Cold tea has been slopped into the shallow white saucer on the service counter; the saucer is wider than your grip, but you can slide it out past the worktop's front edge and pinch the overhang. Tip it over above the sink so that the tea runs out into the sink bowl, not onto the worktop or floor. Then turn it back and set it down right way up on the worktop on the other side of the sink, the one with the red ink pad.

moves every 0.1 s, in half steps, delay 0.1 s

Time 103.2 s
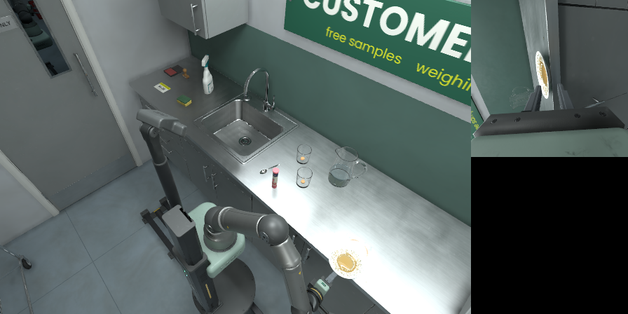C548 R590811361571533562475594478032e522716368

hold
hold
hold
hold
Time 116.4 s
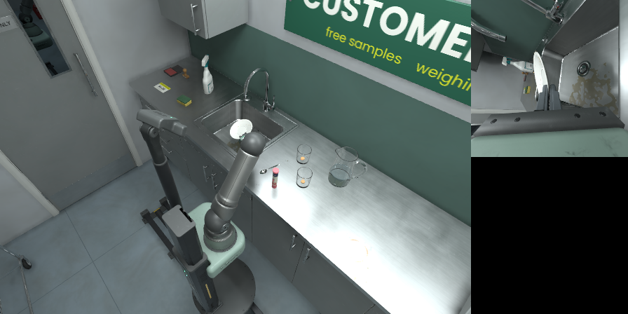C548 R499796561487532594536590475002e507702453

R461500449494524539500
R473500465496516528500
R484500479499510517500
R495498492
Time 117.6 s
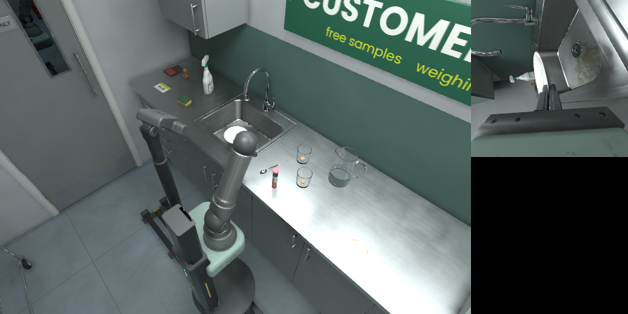C548 R490796552494534594504594467002e500698453

B501528500
B501534500
R500498500 B500539501
B500544501
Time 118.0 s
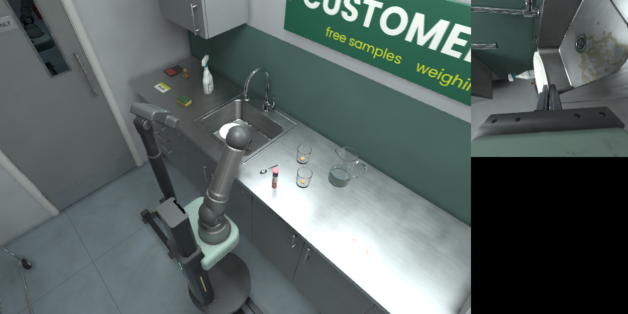C548 R481796562494534594504594467002e490698464

B500548500
B500553500
B500557500
B501561501
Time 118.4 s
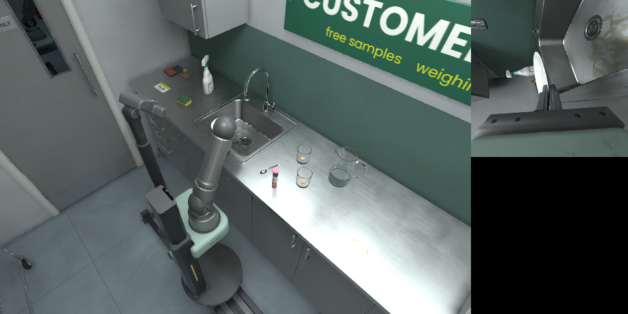C548 R466796579494534594504594467002e475698481

B501564501
B500566500
B500568500
B500569501
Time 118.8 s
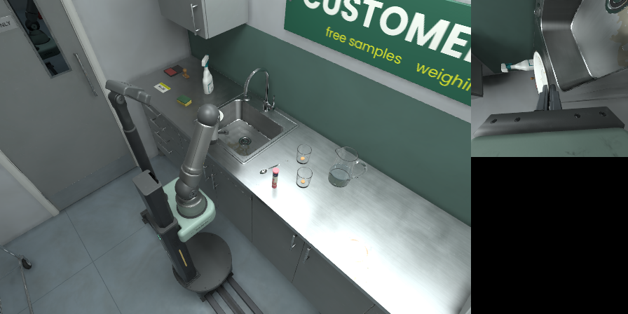C548 R447796601494534594504594467002e455698504

B501570501
B501571500
B500571500
B501570501
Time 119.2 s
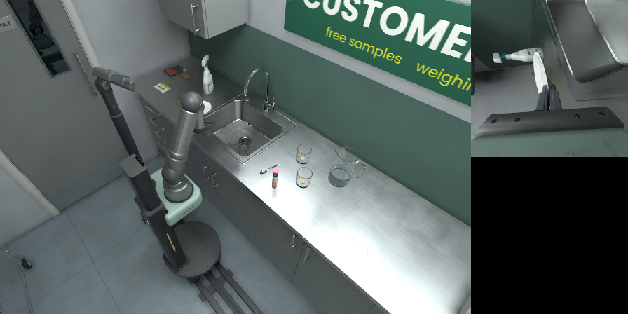C548 R426796625494534594504594467002e434698528

B501569501
B500567500
B500565500
B501561500
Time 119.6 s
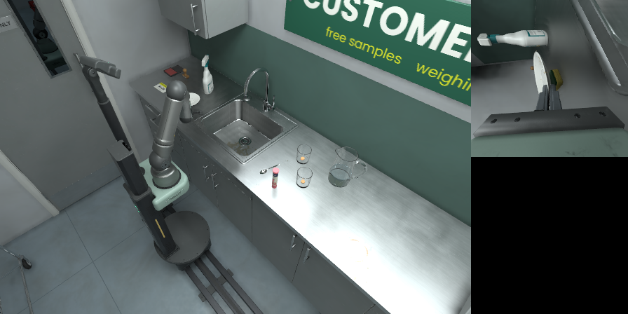C548 R406796648494534594504594467002e414698551

B501558501
B500554501
B501550500
B501545500
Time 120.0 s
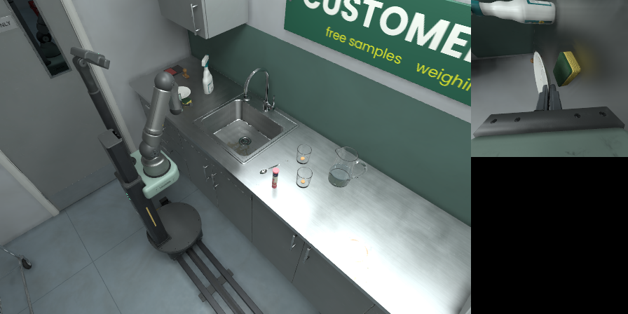C548 R389796668494534594505594467002e398698570

B500540500
B500535500
B500529500
B501523501
